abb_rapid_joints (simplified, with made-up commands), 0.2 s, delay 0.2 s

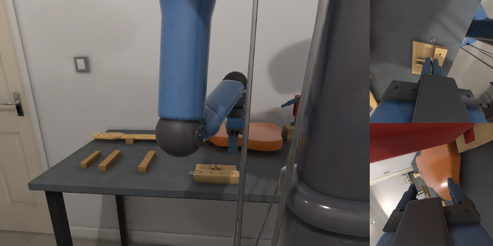R joints 17 19 75 60 -89 5, 596 -173 154, 30 81 -50, -18 -47 -87, 81. L joints -26 -17 126 0 -107 -65, 302 106 100, 3 -1 -100, -100 2 -3, 8. Torso joints 800. Base. Camera -389 195 391, 96 10 -27, 10 -100 -2
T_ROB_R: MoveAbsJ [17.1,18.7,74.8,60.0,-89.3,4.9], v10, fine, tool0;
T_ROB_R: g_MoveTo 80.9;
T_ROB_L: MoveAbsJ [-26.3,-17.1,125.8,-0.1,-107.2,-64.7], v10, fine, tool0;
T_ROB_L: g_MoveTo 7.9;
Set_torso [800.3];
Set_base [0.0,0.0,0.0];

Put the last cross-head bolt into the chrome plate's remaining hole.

T_ROB_L: MoveAbsJ [-18.2,-10.3,123.9,-3.0,-100.7,-73.2], v300, fine, tool0;
T_ROB_L: g_MoveTo 0.0;
Set_base [0.2,0.0,0.0];
